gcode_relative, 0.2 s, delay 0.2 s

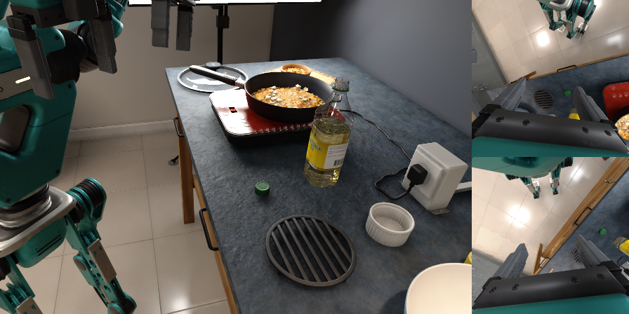R 283 19 1266, 0 0 -100, 0 100 0, 94. L 263 252 1251, 11 -32 -94, -22 91 -34, 94. Camera 680 -266 1446, -38 73 -57, 87 49 4

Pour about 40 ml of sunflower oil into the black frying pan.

T2 G91 G1 X34.0 Y-6.1 Z-1.0 A-12.0 B1.8 C9.6 S94.0
